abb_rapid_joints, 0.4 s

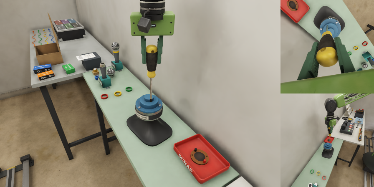R joints 8 39 72 0 69 -29, 966 -122 305, 0 0 -100, -37 93 0, 33. Torso joints 578. Base. Camera 504 -286 530, 75 33 -57, 39 -92 -2
MoveAbsJ [7.7,38.7,72.2,0.1,69.1,-29.2], vmax, fine, tool0;
g_MoveTo 32.6;
Set_torso [578.3];
Set_base [0.0,0.0,0.0];

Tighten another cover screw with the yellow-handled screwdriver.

MoveAbsJ [8.5,40.1,69.0,0.1,71.0,-66.2], vmax, fine, tool0;
g_MoveTo 0.0;
